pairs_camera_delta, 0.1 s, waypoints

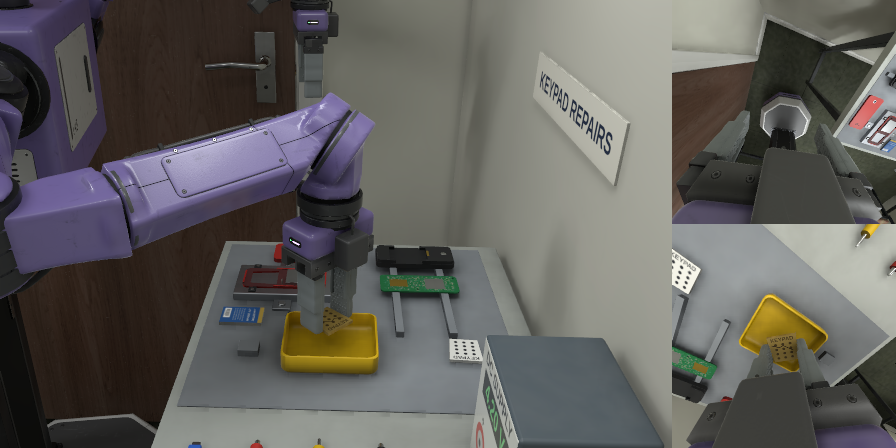R -11 101 762, -3 89 45, -72 29 -63, 36. L -45 -243 1133, -2 90 44, 14 44 -89, 94. Camera 481, 2 -90 -44

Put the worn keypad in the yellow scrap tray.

R: position x=+1 y=+3 z=-2 rotation rx=-0.3 ry=+1.5 rz=+0.3 grip=-3 | L: position x=-1 y=+0 z=-1 rotation rx=+0.0 ry=+0.2 rz=+0.1
